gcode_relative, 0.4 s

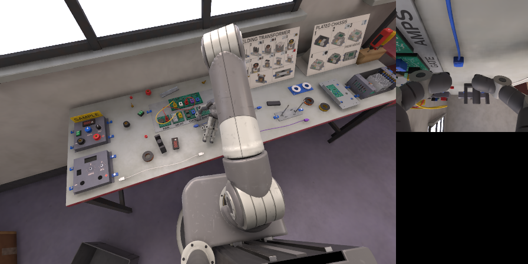R 525 72 35, -16 69 -71, -98 -19 3, 25, tips 0 -25 158, 30 122 159, 0 23 160, -30 125 157. Base. Camera 6 148 853, 49 -7 -87, -13 -99 0

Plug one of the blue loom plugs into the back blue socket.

G91 G1 X0.5 Y4.2 Z-7.8 A0.0 B0.0 C0.0 S11.9
M100 (thumb) 0.0 4.9 -1.6
M100 (index) 0.0 -2.1 2.0
M100 (middle) 0.0 -7.2 -2.3
M100 (ring) 0.0 -2.4 1.1
